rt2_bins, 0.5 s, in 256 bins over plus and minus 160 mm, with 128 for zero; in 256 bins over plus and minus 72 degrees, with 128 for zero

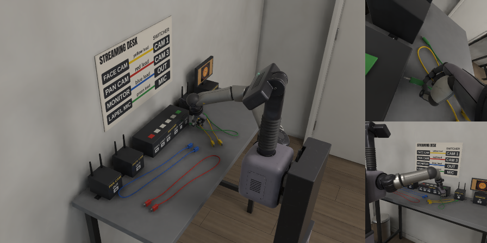R 545 -354 19, 23 21 -95, -37 -89 -29, 0, tips 11 32 91, 16 44 92, 5 38 53, -9 37 47. Base. Camera -260 1089 1164, 43 -71 -56, -85 -52 0

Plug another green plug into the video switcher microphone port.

0 136 127 128 128 128 128 255 128 128 128 128 128 128 128 128 128 128 128 128 128 128 128
